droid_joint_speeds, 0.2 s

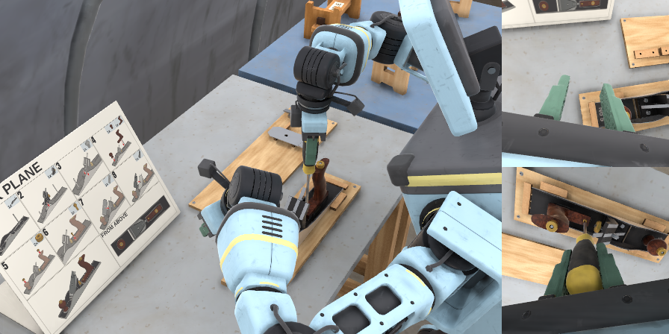R joints 127 9 -79 98 -78 101 -120, 412 28 200, 0 1 -100, -52 85 0, 29. L joints 135 77 -95 133 -99 68 39, 469 294 180, 54 -20 -82, -34 -94 1, 41. Torso joints 406. Base. Camera -51 990 1025, 42 -65 -63, -84 -54 0

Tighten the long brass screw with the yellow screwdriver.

[-0.01, 0.00, -0.01, 0.01, -0.01, -0.01, 0.00, 1.00, 0.00, 0.00, 0.00, 0.00, 0.00, 0.00, 0.00, 0.63, 0.000, 0.000, 0.000, 0.00]
